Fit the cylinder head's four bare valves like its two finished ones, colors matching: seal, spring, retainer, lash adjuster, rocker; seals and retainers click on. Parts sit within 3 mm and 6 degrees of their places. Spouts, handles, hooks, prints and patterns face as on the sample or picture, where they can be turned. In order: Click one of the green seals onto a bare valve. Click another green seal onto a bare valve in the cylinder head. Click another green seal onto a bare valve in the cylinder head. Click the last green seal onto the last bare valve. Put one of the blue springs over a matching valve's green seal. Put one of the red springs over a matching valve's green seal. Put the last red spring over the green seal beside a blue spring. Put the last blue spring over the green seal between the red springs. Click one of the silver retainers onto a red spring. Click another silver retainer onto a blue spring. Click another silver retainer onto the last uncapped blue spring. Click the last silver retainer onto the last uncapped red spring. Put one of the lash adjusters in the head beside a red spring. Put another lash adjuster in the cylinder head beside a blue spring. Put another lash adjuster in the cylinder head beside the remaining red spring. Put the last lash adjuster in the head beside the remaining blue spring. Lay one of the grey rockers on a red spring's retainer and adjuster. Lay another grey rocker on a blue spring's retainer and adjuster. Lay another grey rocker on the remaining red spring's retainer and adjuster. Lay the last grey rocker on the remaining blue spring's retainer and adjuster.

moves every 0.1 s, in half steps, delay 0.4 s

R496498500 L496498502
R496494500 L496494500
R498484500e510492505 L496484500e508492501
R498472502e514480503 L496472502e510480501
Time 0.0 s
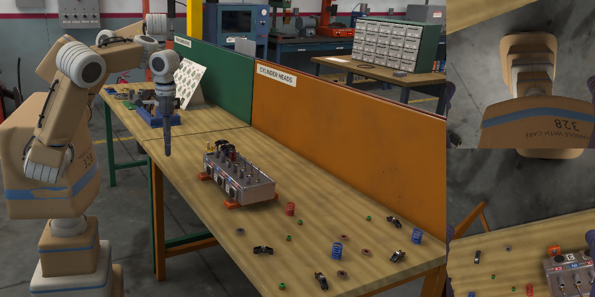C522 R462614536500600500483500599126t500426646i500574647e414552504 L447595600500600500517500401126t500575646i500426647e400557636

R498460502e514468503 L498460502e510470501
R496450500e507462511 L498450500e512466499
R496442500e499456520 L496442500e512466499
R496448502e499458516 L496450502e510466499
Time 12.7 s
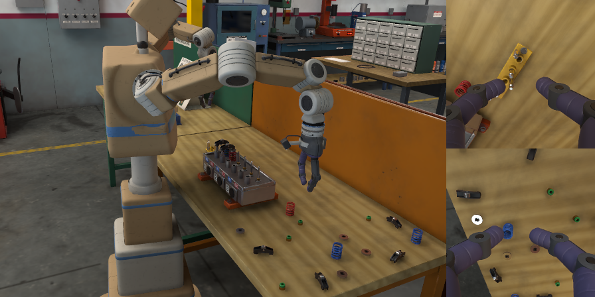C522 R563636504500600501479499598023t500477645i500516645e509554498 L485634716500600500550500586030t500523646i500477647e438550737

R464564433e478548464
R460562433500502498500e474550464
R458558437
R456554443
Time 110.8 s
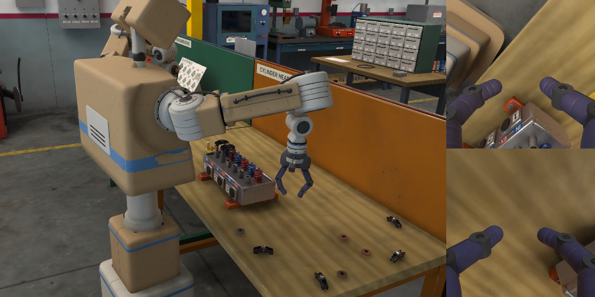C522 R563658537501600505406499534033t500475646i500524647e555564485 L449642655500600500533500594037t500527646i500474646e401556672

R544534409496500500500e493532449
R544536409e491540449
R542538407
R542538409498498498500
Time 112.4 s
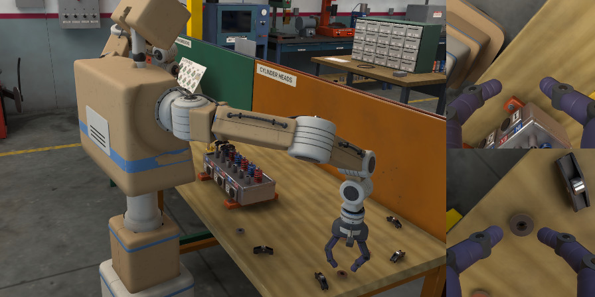C522 R589681484501600501405500533033t500475646i500524647e550581458 L449642655500600500534500594037t500527646i500474646e402556672

hold
R494504504498502502500
R494512506t500503501i500497500
R496520504t500503499i500494498
R496520502t500503500i500498500
R496512500t500504499i500493498
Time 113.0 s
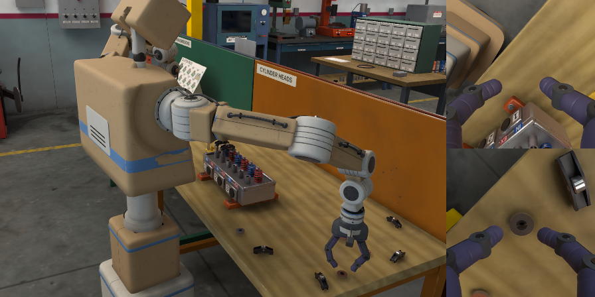C522 R589682484500600501406500533033t500475646i500524647e551582459 L449642655500600500534500594037t500527646i500474646e402556672

R498502500t500500501i500501501
hold
Rt500504501i500497501
Rt500505500
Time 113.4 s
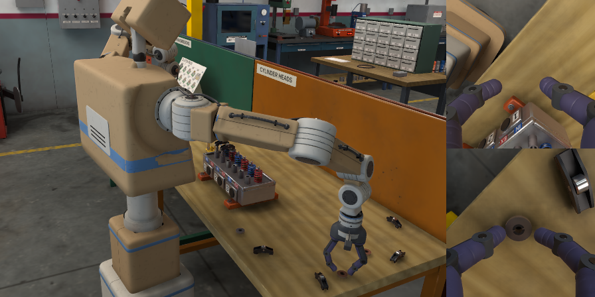C522 R589686485500600500406500534027t500478646i500521646e551584461 L449642655500600500534500594037t500527646i500474646e402556672

Rt500506500i500495500
Rt500502499i500498499
Rt500506497i500491496
hold
Rt500506498i500491497
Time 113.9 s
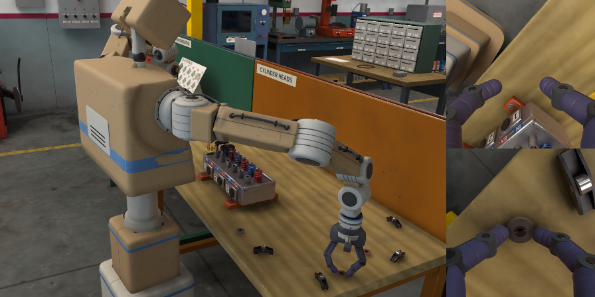C522 R589686485500600500406500534020t500481647i500518647e551584461 L449642655500600500533500594037t500527646i500474646e402556672

Rt500505499i500493498
Ri500491498
Rt500506498i500490497
Rt500507498i500489496
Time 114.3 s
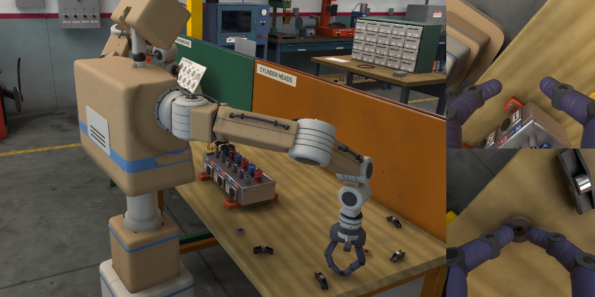C522 R589686485500600500406500534013t500485645i500514645e551584461 L449642655500600500533500594037t500527646i500474646e402556672

R496496500t500508497i500487495
R491480509t500509496i500486494
R486462525
R474452552t500511496i500484493
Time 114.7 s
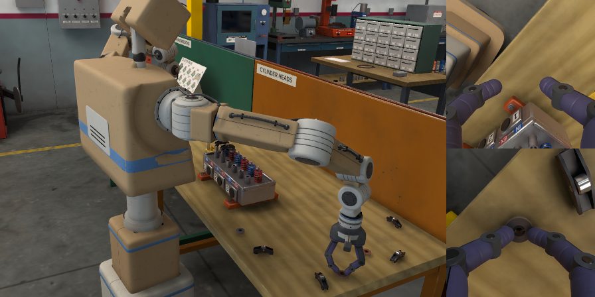C522 R589686485500600500406500534012t500485645i500514646e551584461 L449642655500600500533500594037t500527646i500474646e402556672

R461452574
R456452585
R456454587e513478543
R454456587e515474551
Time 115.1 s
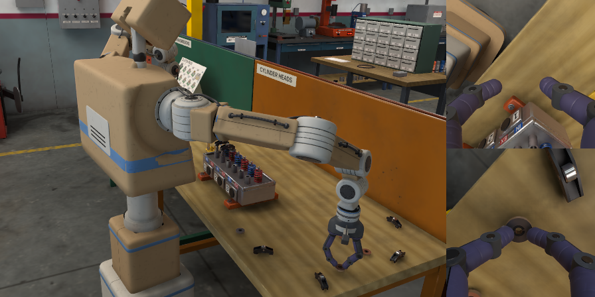C522 R586680491500600500406500534012t500485645i500514646e551581460 L449642655500600500533500594037t500527646i500474646e402556672

R454458587
R454460587
R452460587
R452460587e505466578
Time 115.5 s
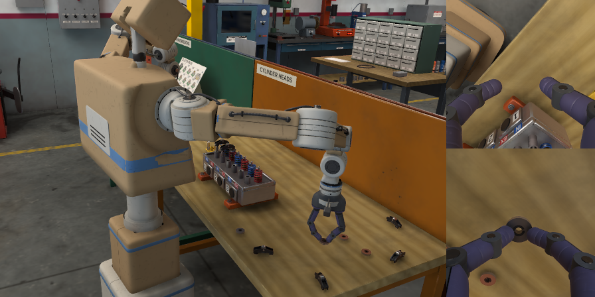C522 R577671510500600500406500534012t500485646i500514646e554576468 L449642655500600500534500594037t500527646i500474646e402555672

R454460589
R454460589e497468582
R454462589e490468586
R454466587e484470585
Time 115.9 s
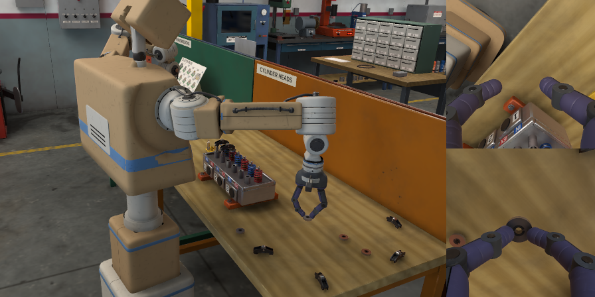C522 R567663529500600500406500534012t500485646i500514646e556571481 L449642655500600500534500594037t500527646i500474646e402556672

R454466587
R454466587
R454468587e464474588
R454470587e456474589
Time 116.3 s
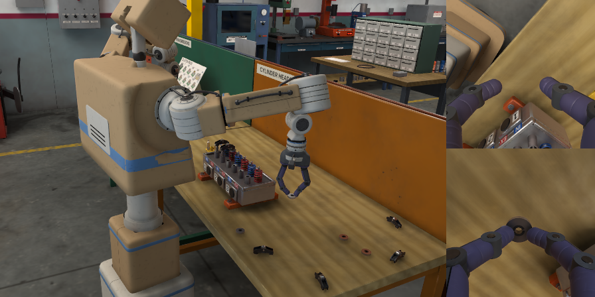C522 R558655548500600500406500534012t500485646i500514646e554564499 L449642655500600500533500594037t500527646i500474646e402556672

R454474587e452488587
R452478591e446498589
R454486589
R463502570
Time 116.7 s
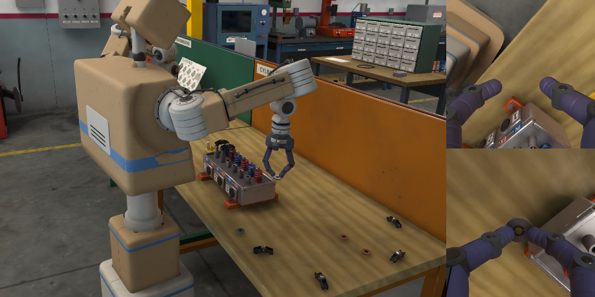C522 R548649568500600499406500534012t500485646i500514646e547559518 L449642655500600500534500594037t500527646i500474646e402555672

R473516548
R486512523
hold
hold
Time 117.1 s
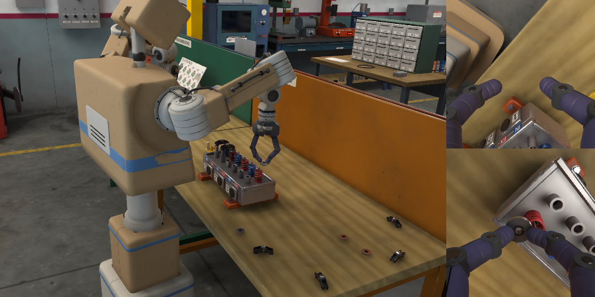C522 R539647587500600499406500534012t500485646i500514646e535560535 L449642655500600500533500594037t500527646i500474646e402555672

hold
hold
hold
R500498494
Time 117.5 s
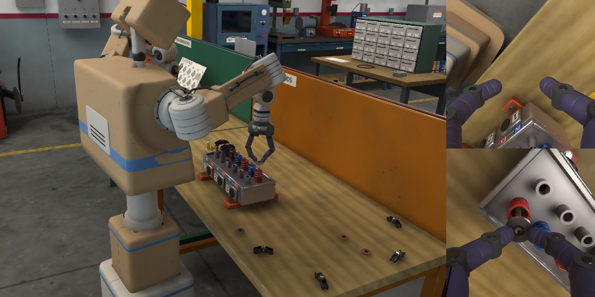C522 R537648590500600500406500534012t500485646i500514646e533561538 L449642655500600500534500594037t500527646i500474646e402555672

R501498492
R501498492
hold
R498498496
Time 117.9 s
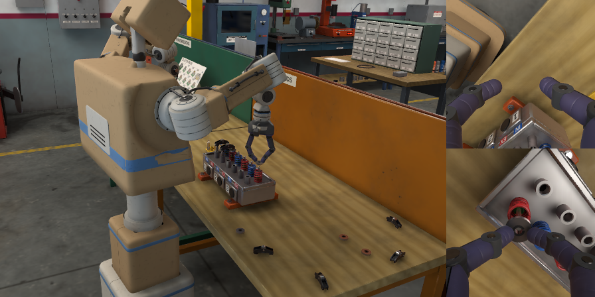C522 R537648590500600500406500534012t500485646i500514646e533561538 L449642655500600500533500594037t500527646i500474646e402555672

hold
R496500496
R494502496500500498500
R494506496500500496500
R496510494
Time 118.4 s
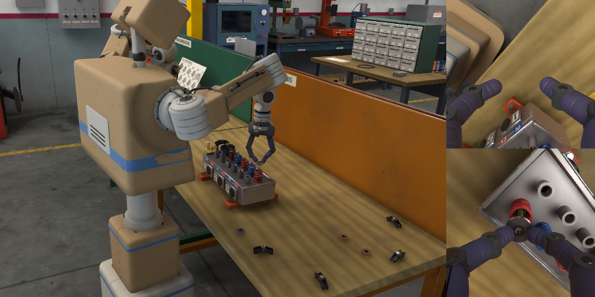C522 R537649590500600500406500534012t500485646i500514646e533561537 L449642655500600500534500594037t500527646i500474646e402555672

R498510494
R498506496
hold
hold
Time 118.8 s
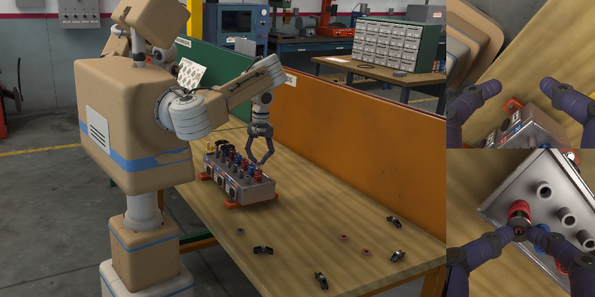C522 R537650589502600500406502533012t500485646i500514646e533562538 L449642655500600500533500594037t500527646i500474646e402555672

R498510496500500498500
R500524496t500519490i500473485
R500526496t500528484i500462475
R500520496t500528483i500461473
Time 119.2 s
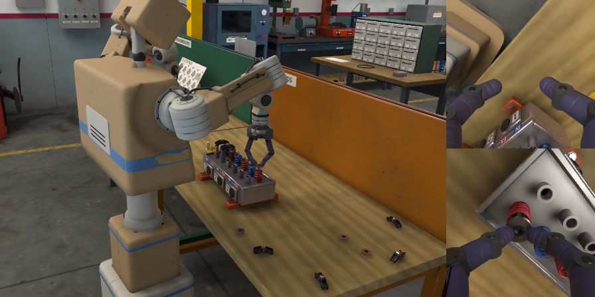C522 R537651589502600500406502534012t500485646i500514646e534563538 L449642655500600500534500594037t500527646i500474646e402555672

R498520496502500500500
R498526496
R500526494i500461474
R500522494
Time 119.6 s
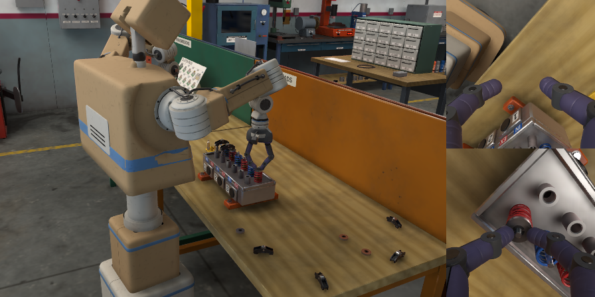C522 R537655589503600500406503534012t500485646i500514646e534565539 L449642655500600500533500594037t500527646i500474646e402555672

R500508496
R500496496
R500494496
hold
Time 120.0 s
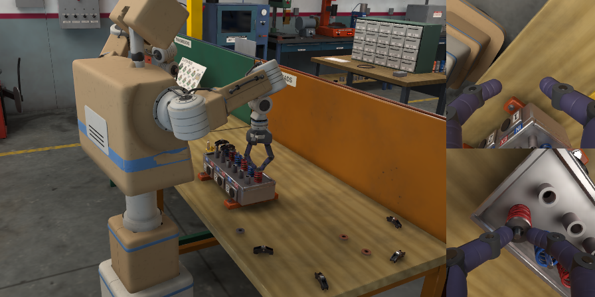C522 R537656589503600501406503534012t500484645i500513645e534566538 L449642655500600500533500594037t500527646i500474646e402555672

hold
hold
hold
Rt500521489i500471483
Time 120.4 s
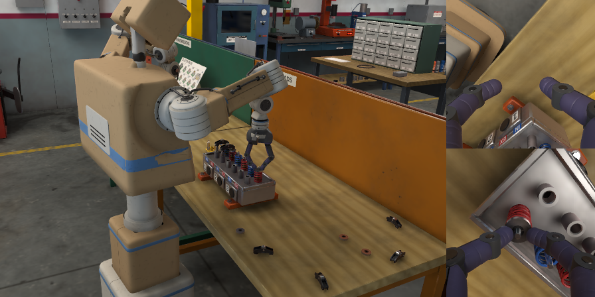C522 R537656589502600500406502534012t500485645i500513645e534566538 L449642655500600500534500594037t500527646i500474646e402556672

Rt500506498i500491496
Rt500495501i500506501
Rt500493501i500509501
R498494496t500491501i500510501
Rt500495501i500506501
Rt500499500
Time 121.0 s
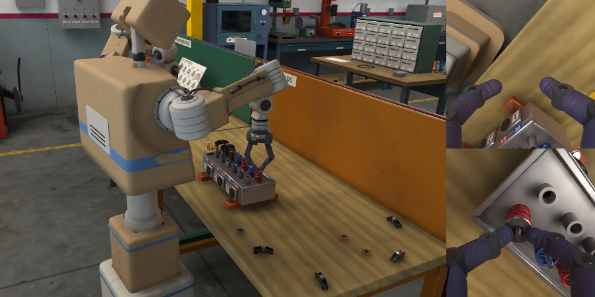C522 R537655589502600500406502534012t500485645i500514645e534566538 L449642655500600500534500594037t500527646i500474646e402555672

R498496494t500501500
R497478486
R492464473i500499500
R482482443
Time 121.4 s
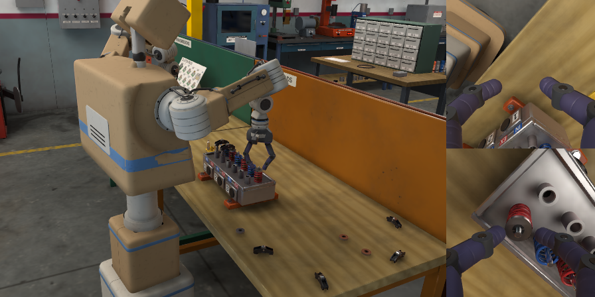C522 R537655589502600500406502534029t500477646i500522646e534565538 L449642655500600500534500594037t500527646i500474646e402555672

R474510416t500497500i500502500e544496445
R470526406i500503500e542506445
R468534406
R468542408498500504500
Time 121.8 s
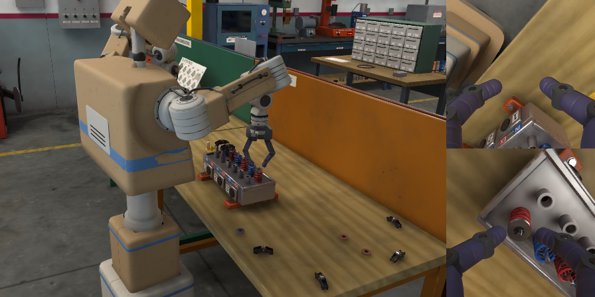C522 R535651584503600501406502534027t500478646i500522646e538562532 L449642655500600500534500594037t500527646i500474646e402555672

R470546410
R472548412
R474550414
R474556416500500502500
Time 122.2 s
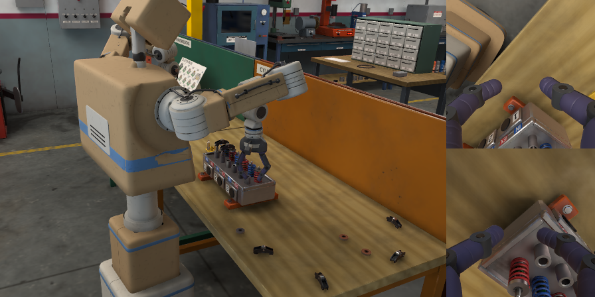C522 R529658564502600501406502534033t500475646i500524647e547565520 L449642655500600500533500594037t500527646i500474646e402556672

R473560420
R480558437
R485554455e507540484
R491532477e505522492
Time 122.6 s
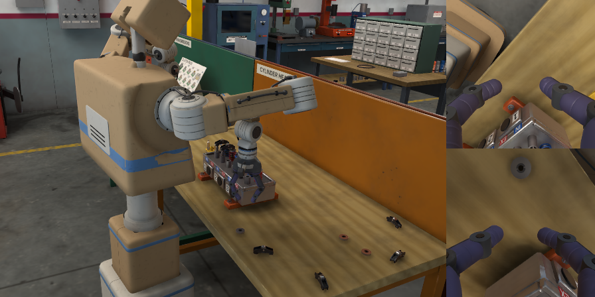C522 R523670546501600500406501534033t500475646i500525647e552574511 L449642655500600500533500594037t500527646i500474646e402556672

R497508492
hold
hold
hold
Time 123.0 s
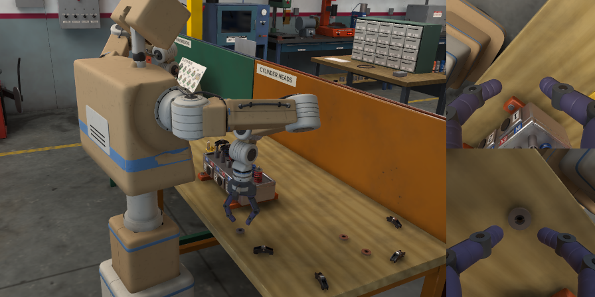C522 R520681536501600500406500533033t500475646i500525647e554582507 L449642655500600500533500594037t500527646i500474646e402555672

hold
R500498500
hold
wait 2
R500510498500500502500
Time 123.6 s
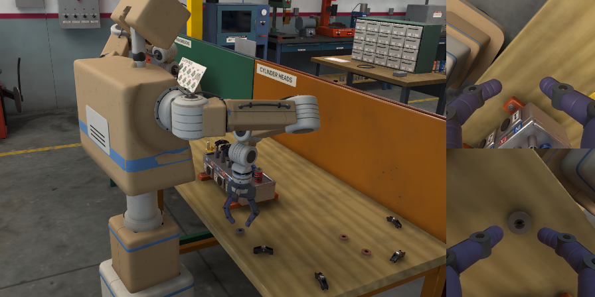C522 R520681536501600500406501533033t500475646i500525647e554582508 L449642655500600500534500594037t500527646i500474646e402556672

R500520498t500501500
R500524496t500504499i500494499
R500522498t500503500i500497500
R498514498t500504499i500493498
Rt500499500i500501500
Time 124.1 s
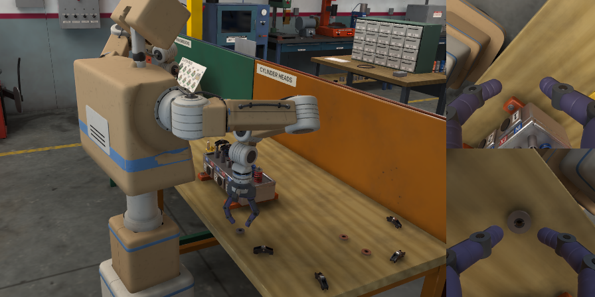C522 R520683537500600500406500534033t500475646i500525647e554584507 L449642655500600500534500594037t500527646i500474646e402556672

Rt500500501i500501501
R500498498t500503501i500498501
hold
Rt500505500i500495500
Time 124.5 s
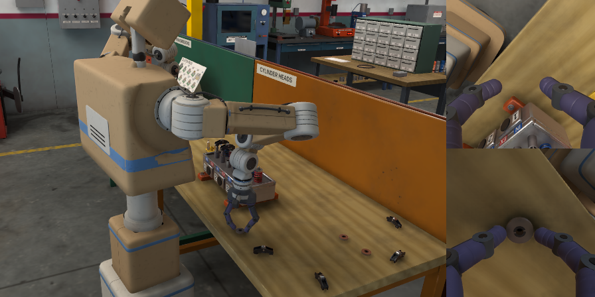C522 R520687537500600500406500534025t500479645i500520646e553587507 L449642655500600500533500594037t500527646i500474646e402556672

Rt500501500i500499500
Rt500505498i500492497
Rt500506498i500491497
Rt500507498i500491497
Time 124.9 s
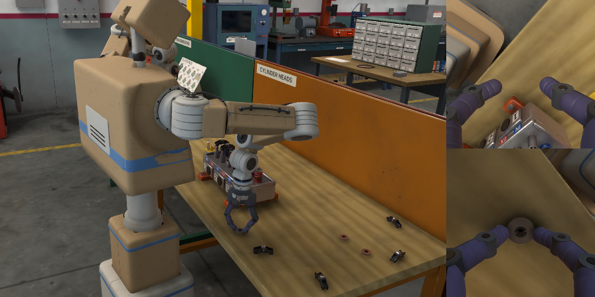C522 R520687537500600500406500533022t500481646i500519647e553587507 L449642655500600500533500594037t500527646i500474646e402556672

hold
Rt500504499i500493498
Rt500504498i500492497
Rt500505498i500491497
R500496498t500506498i500489496
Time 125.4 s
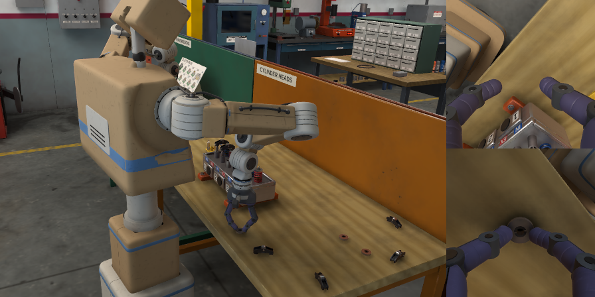C522 R520687537500600500406500533013t500486645i500515645e553587507 L449642655500600500533500594037t500527646i500474646e402556672

R504480504i500488496
R509458517t500508497i500487495
R514434531t500509496i500486494
R515416539
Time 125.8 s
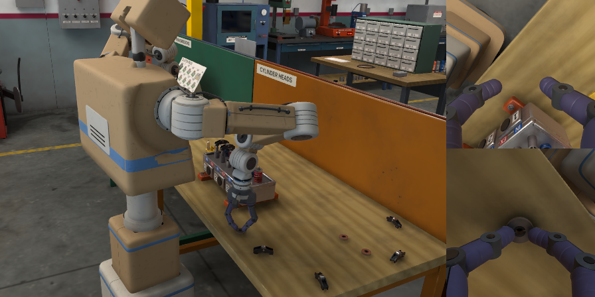C522 R520686537500600500406500533012t500486645i500515645e553587507 L449642655500600500533500594037t500527646i500474646e402556672

R510406533t500511495i500485493e493424508
R503402522e490422503
R492402505e488424493
R483406491
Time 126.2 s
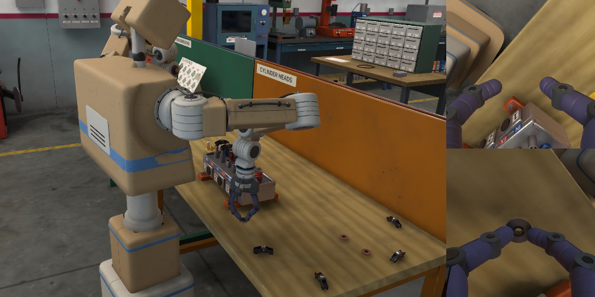C522 R523674543500600500406500534012t500485645i500514645e553577509 L449642655500600500533500594037t500527646i500474646e402556672

R479420483
R481442481
R487468485
R495488492
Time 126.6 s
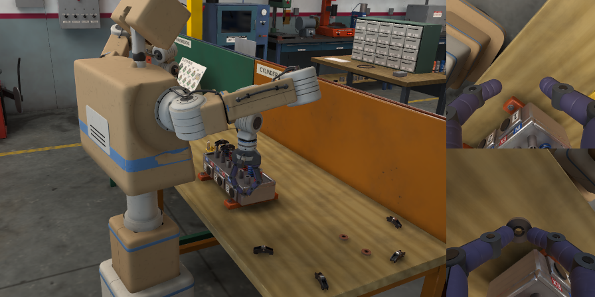C522 R522653545500600500406500534012t500485645i500514645e551560507 L449642655500600500534500594037t500527646i500474646e402556672

hold
hold
hold
hold
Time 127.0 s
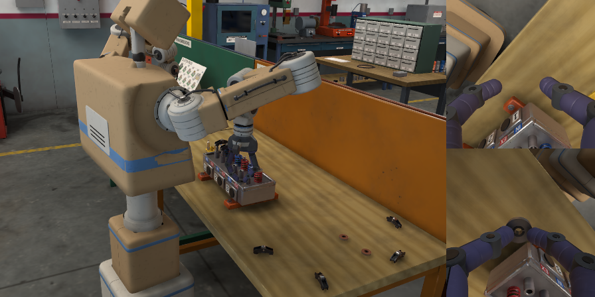C522 R519645543500600500406500534012t500485645i500514645e550554505 L449642655500600500533500594037t500527646i500474646e402556672

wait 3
B503502504
B510509514
R498498500 B520517528
B528524539
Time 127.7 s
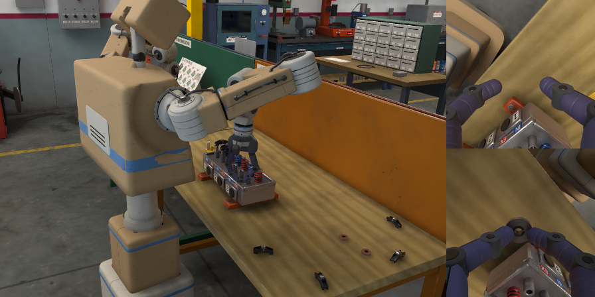C522 R519645543500600500406500534012t500485645i500514645e550554505 L449642655500600500534500594037t500527646i500474646e402556672

B531527545
B531528544
B525522535
B516514523
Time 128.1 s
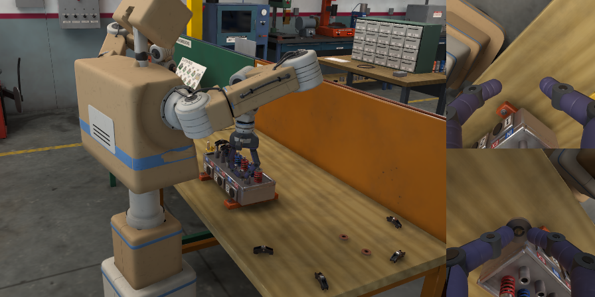C522 R521645557500600500404500527012t500485645i500514645e555554523 L444642664500600500527500596037t500527646i500474646e395556679

R499498486
hold
hold
hold
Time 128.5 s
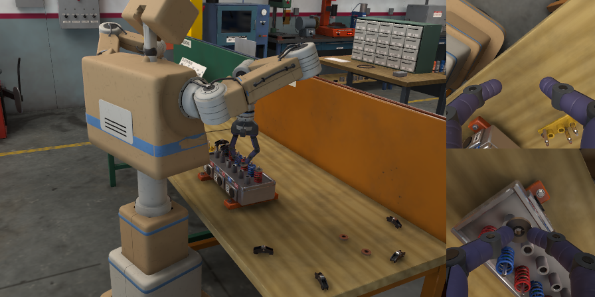C522 R522645582500600499401500516012t500485645i500514645e559554549 L433642680500600499516501599037t500527646i500474646e383556687

hold
hold
hold
hold
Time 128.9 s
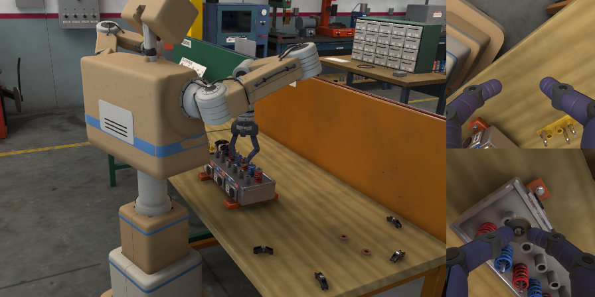C522 R522645580500600500401500516012t500485645i500514645e559554549 L433641678500600500516500599037t500527646i500474646e383556687

R499496522
R499496552500498500500
R497494574500496500500
R494492586502494500500
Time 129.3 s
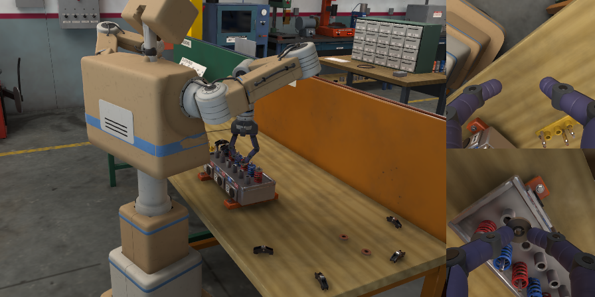C522 R522645581500600500401500516012t500485645i500514645e559554549 L433642679500600500516500599037t500527646i500474646e383556687

R494494592502494500500
R494498592502494498500
R496504592502496498500
R496510586502496500500
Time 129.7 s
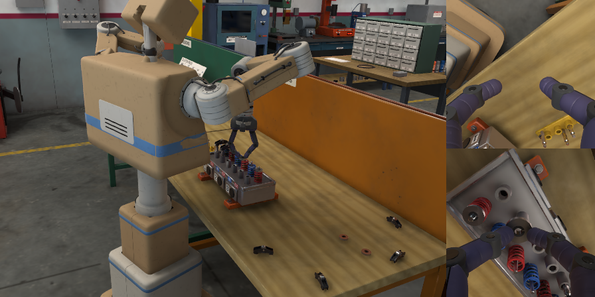C522 R522645596499600499401500513012t500485645i500514645e554555559 L433642679500600500516500599037t500527646i500474646e383556687

R497516572502496500500
R498518554504496498500
R500510526
hold
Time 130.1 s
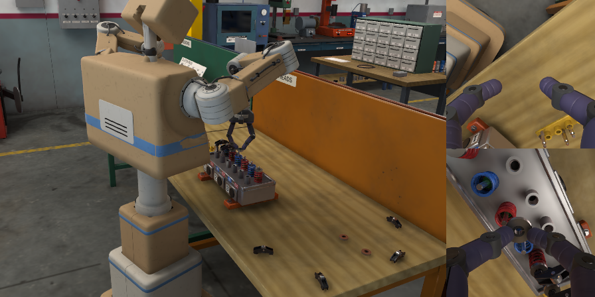C522 R521646616500600499400500510012t500485645i500514645e544557572 L433642679500600500516500599037t500527646i500474646e383556687

hold
hold
R496502498502500498500
R492508497502500496500
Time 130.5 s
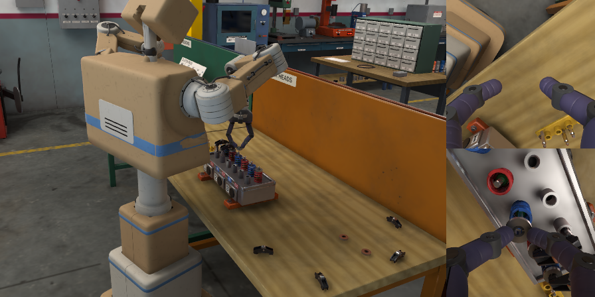C522 R520648624500600500400500508012t500485645i500514645e539559576 L433642679500600500516500599037t500527646i500474646e384555687

R494512498
R498512496
R500506496
hold
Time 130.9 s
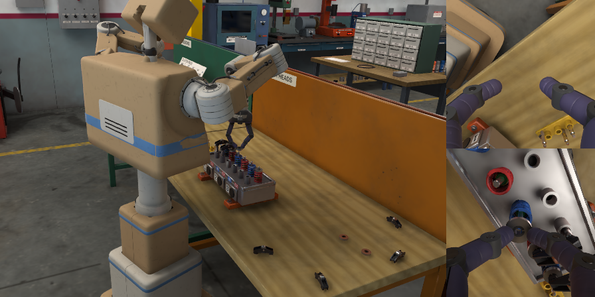C522 R520650624502600501400501508012t500485645i500514645e539560577 L433642679500600500516500599037t500527646i500474646e383556687

hold
hold
R500512496t500518491i500474486
R500524496t500527485i500463476e498512506
